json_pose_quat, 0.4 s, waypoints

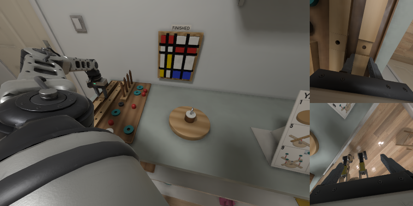R 363 -178 269, 0 0 -100, 0 -100 0, 110. L 210 736 29, 0 0 -100, -65 76 0, 40. Base. Head 49 41. Camera 95 64 475, 49 57 -66, 76 -65 0
{"right": {"position": [0.363, -0.178, 0.269], "rotation": [0.001, -1.000, 0.000, 0.000], "gripper": 0.110}, "left": {"position": [0.210, 0.736, 0.029], "rotation": [0.000, 0.348, -0.938, -0.001], "gripper": 0.040}, "base": [0.000, 0.000, 0.000], "head": [0.859, 0.721]}

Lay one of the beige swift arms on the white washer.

{"right": {"position": [0.362, -0.179, 0.269]}, "left": {"position": [0.211, 0.736, 0.053], "gripper": 0.000}, "head": [0.855, 0.720]}
